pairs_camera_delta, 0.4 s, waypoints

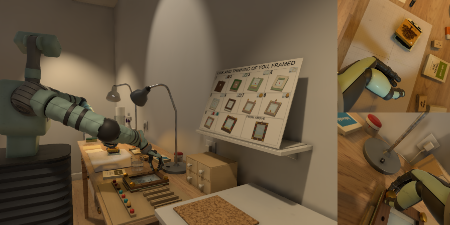R -69 302 1135, 1 100 9, 97 -3 25, 13, tips 11 25 104, 18 50 104, 3 52 104. L -355 212 1411, 88 39 27, 46 -83 -31, 13, tips 10 -16 105, 17 -43 105, 3 -42 105. Base. Camera 445, -1 -100 -9

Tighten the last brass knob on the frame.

R: position x=+0 y=-3 z=+0 rotation rx=-0.1 ry=+0.0 rz=+0.0 grip=+3 thumb thumb_x=-1 thumb_y=-2 thumb_z=+0 index index_x=-1 index_y=+3 index_z=+1 middle middle_x=+0 middle_y=+1 middle_z=+0 | L: position x=+0 y=+0 z=+0 rotation rx=+0.2 ry=+0.0 rz=-0.1 grip=-1 thumb thumb_x=+0 thumb_y=+0 thumb_z=+0 index index_x=+0 index_y=+1 index_z=+0 middle middle_x=+0 middle_y=+1 middle_z=+0 | base forward=+0 left=+0 turn_left=+0.0
